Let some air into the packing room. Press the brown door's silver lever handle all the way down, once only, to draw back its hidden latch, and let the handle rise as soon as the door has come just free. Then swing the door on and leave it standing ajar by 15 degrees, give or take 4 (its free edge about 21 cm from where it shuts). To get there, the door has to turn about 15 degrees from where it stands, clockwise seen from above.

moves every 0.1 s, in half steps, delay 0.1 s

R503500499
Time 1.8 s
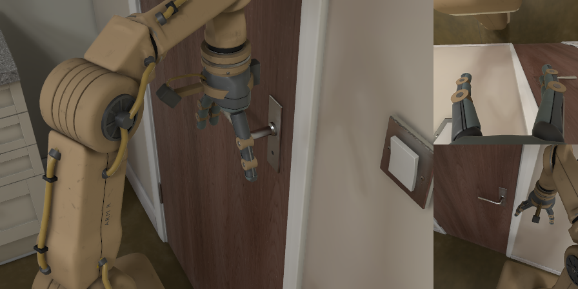C540 R496631407500600500456500590106t500437622i510562623m490562623e465584365

R498508510504504499500t500506500i500494500m500494500
R490522528511510498500t500512500i500489500m500489500
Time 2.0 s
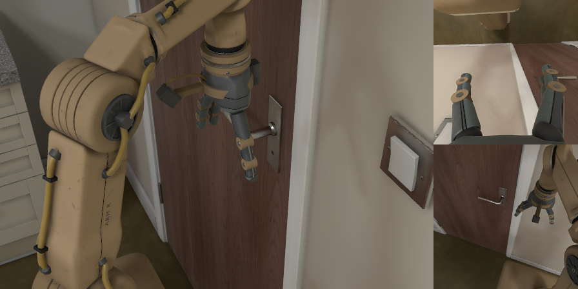C540 R496631408500600500457500590106t500437622i510562623m490562623e465584365

R482538555522518497500i500489500m500489500
R476552578532528495500t500510499i500490499m500490499
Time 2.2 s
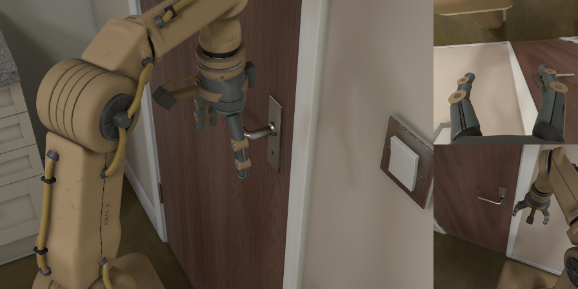C540 R495634412502600506461495592095t500445623i510554624m490554624e464584365

R473558590539534493500t500507499i500490499m500490499
R475556591541534494500t500506500i500489500m500489500
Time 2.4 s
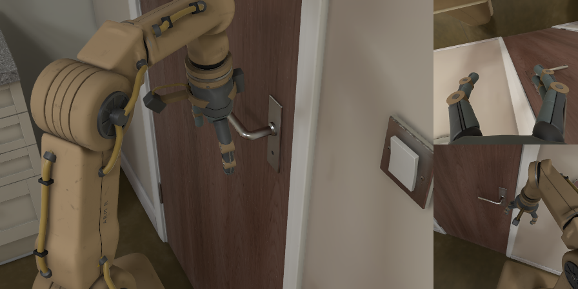C540 R492641422505598517472485595084t500450622i510549623m490549623e463584365

R479550588543534494500t500505500i500488500m500488500
R484544586543534494500t500506500i500489500m500489500
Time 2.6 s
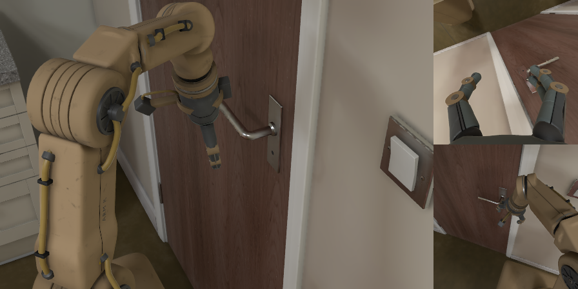C540 R489647432511595530483472594074t500453622i510542623m490542623e462584366

R488538579541534494500t500507500i500495500m500495500
R492534569539532493500t500508500i500496500m500496500
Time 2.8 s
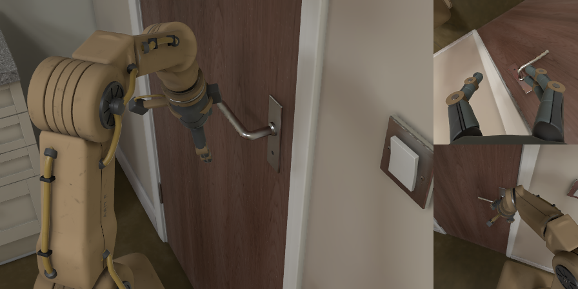C540 R487651441518589542495458591065t500457622i510536623m490536623e461584368

R493528559536530494500i500499500m500499500
R495522549532524495500t500504500i500492499m500492499
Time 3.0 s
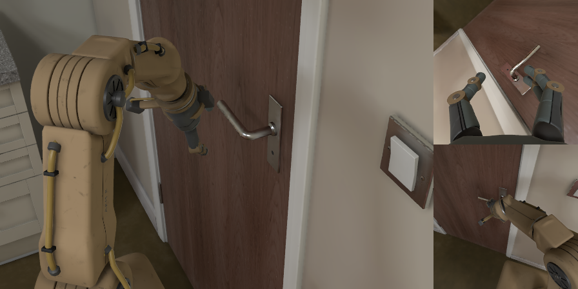C540 R486655449527582551504446584059t500461622i510535623m490535623e460585372

R496518541529520496500t500498500i500499500m500499500
R495518537527520497500t500503500
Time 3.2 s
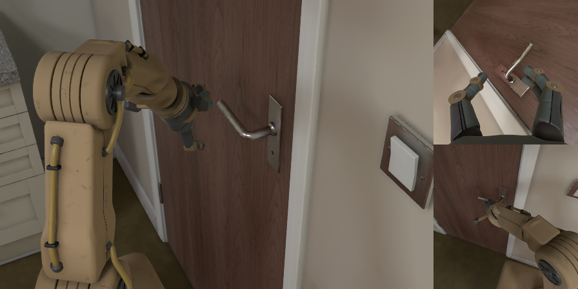C540 R486657454533575557510437577054t500463622i510531623m490531623e460587375

R497516537529524496500
R498516540534528495500
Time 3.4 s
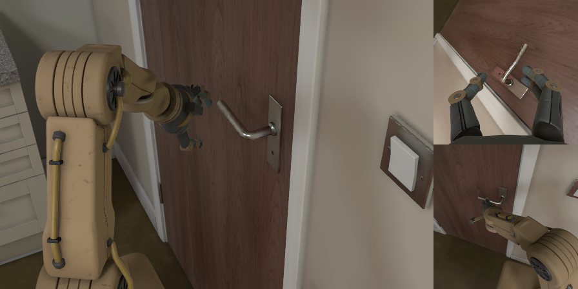C540 R485659458539569561515430570055t500463622i510532623m490532623e459588379

R496516539538530495500
R498514535541532494500
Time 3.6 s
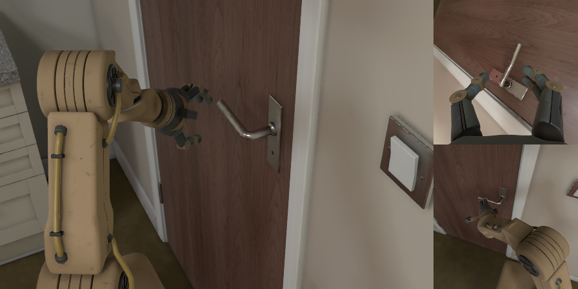C540 R485661463547560564521422559053t500465622i510533623m490533623e457591384

R499512527538530495500
R498512518532524495500
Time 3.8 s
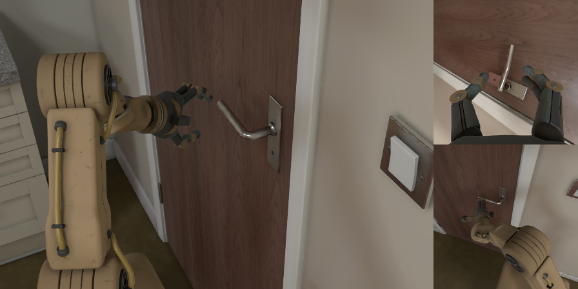C540 R484662467556549566525413544053t500466622i510533623m490533623e455595390

R498510510523518496500
R501506504518514498500
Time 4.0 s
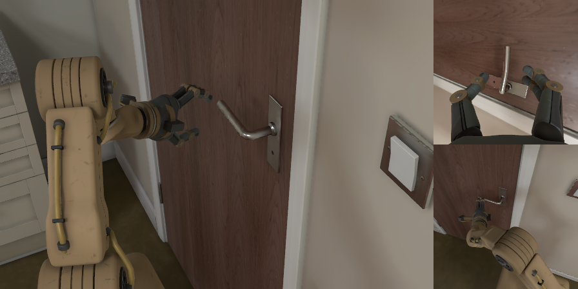C540 R484664468563541566526409532053t500466622i510533623m490533623e452599394

R502504501511510498500
R501504498507506498500
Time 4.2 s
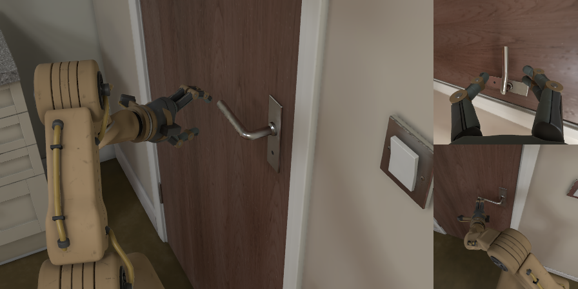C540 R484664469566537565527407525053t500466622i510533623m490533623e451602397

hold
R503500499502502501500
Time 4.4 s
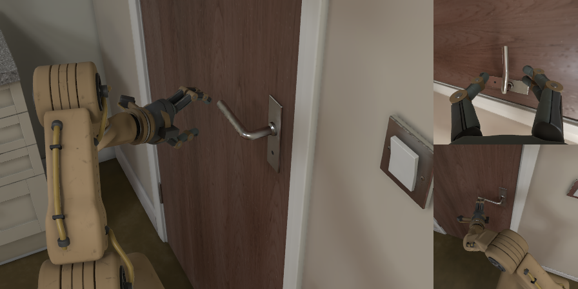C540 R484664469568535565527406523053t500466622i510533623m490533623e450603398

hold
hold
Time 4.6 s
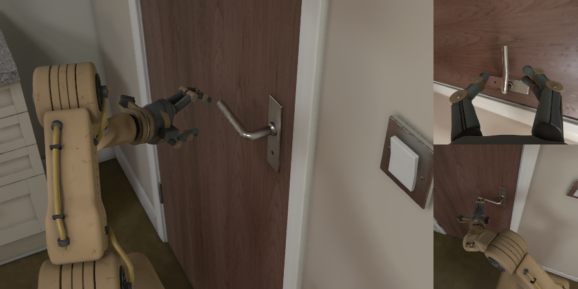C540 R484664469568535565527406522053t500466622i510533623m490533623e450603398

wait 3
R505500498
hold
hold
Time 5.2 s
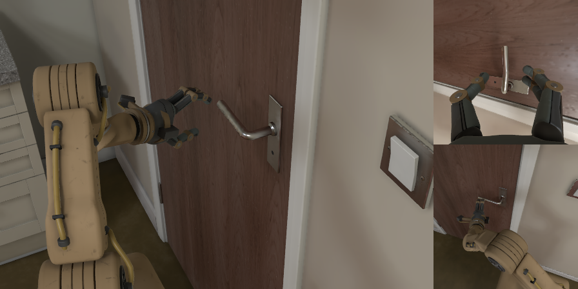C540 R484664469568535565527406522053t500466622i510533623m490533623e450603398

R512504507t500502500i500498500m500498500
R524508517t500505500i500495500m500495500
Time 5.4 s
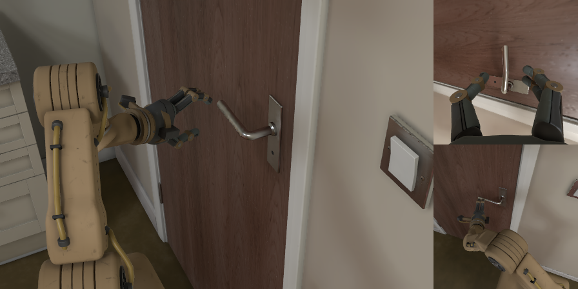C540 R484664469568535565527406522053t500466622i510533623m490533623e450603398

R533514525
R538518531t500505500i500495500m500495500
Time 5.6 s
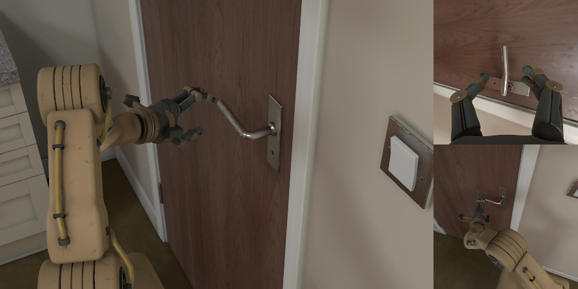C540 R486665471568535564527406522050t500467622i510532623m490532623e451605399

R538518531t500505500i500495500m500495500
R535516528t500505500i500495500m500495500
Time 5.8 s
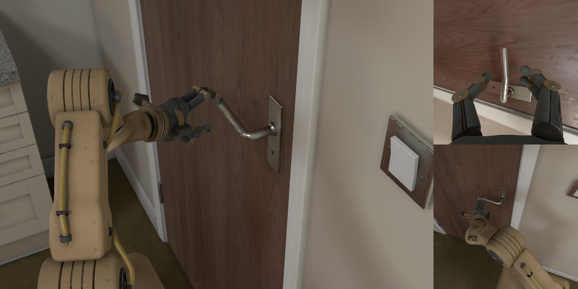C540 R490667474568535564527406522044t500470622i510529623m490529623e454608402

R525512520t500505500i500495500m500495500
R517506512t500505500i500495500m500495500
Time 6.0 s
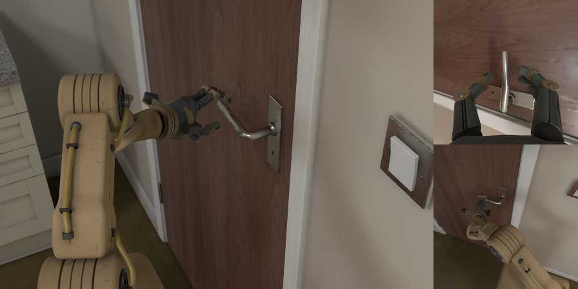C540 R494669478568535564527406522038t500473622i510526623m490526623e456611404

R511504506t500505500i500495500m500495500
R508502503t500505500i500495500m500495500
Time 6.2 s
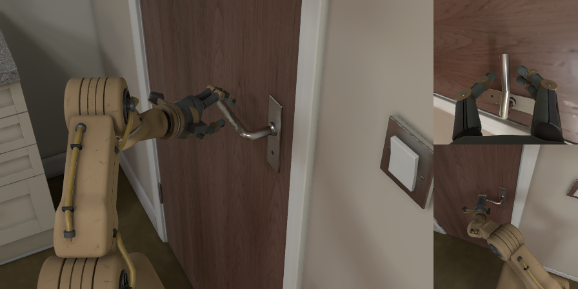C540 R496670479568535564527406522033t500476622i510523623m490523623e457613404

Rt500505500i500495500m500495500
Rt500505500i500495500m500495500
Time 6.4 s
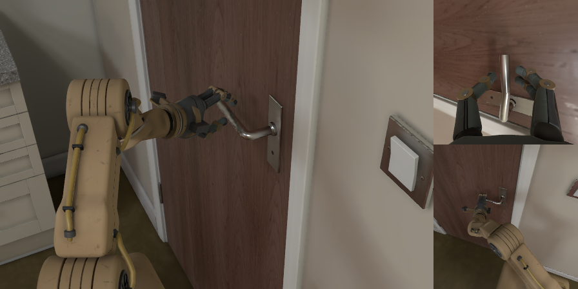C540 R496670480568535564527406522027t500479622i510520623m490520623e457613405

Rt500505500i500495500m500495500
Rt500505500i500495500m500495500
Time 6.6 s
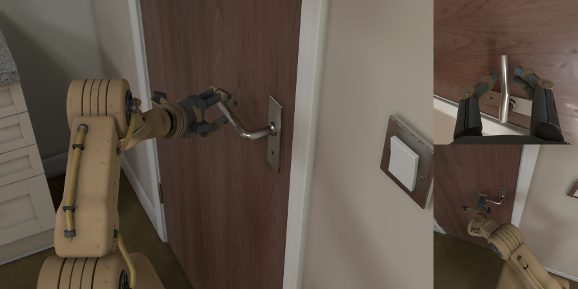C540 R496670480568535564527406522022t500482622i510518623m490518623e457613405

Rt500505500i500495500m500495500
Rt500501500i500495500m500495500
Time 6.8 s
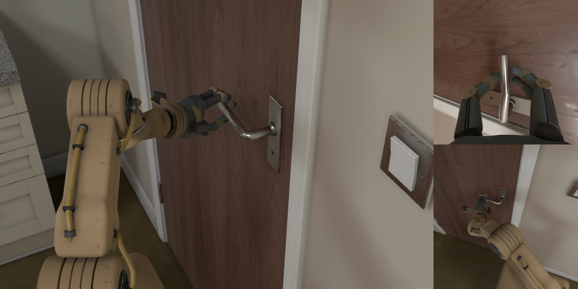C540 R496670480568535565527406522016t500484623i510515623m490515623e457613405

Ri500495500m500495500
Rt500502499i500499500m500499500
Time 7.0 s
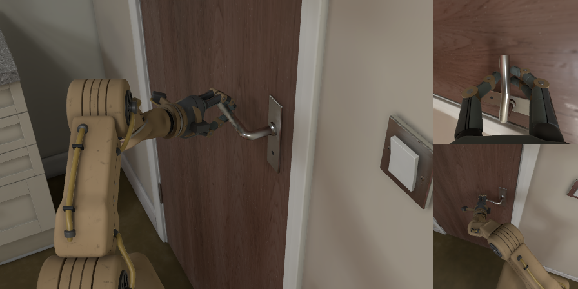C540 R496670480568535565527406522013t500485623i510513624m490512624e457613405

R503502499498500499500t500516494i500491496m500491496
R503508499491500497500t500527486i500482491m500482491
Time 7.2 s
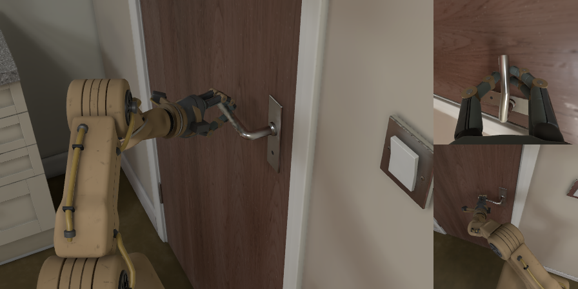C540 R496670480568535564527406522013t500484623i510512624m490512624e457613405

R503514499481500493500t500533478i500474485m500475486
R501522496474500489500t500531479i500473485m500475486
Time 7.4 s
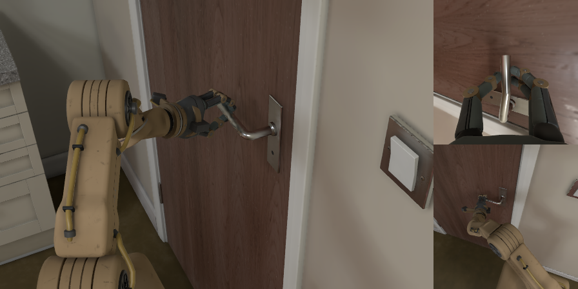C540 R496671480569537563525407527010t500488622i510513623m490511623e457614405

R502528494469500486500i500472485m500474486
R505528493465500485500
